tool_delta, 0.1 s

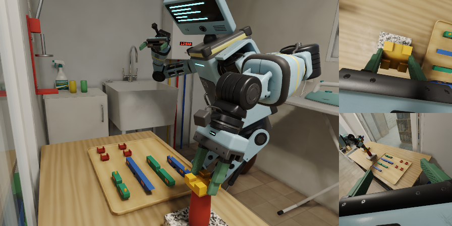R -96 -14 1232, -28 33 -90, -95 4 31, 110. L 84 268 427, -30 94 -16, -47 0 88, 55. Base. Camera 1179, 1 27 96, 100 -4 0

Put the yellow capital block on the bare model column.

R500500500 L499501501499499500519 B500500500
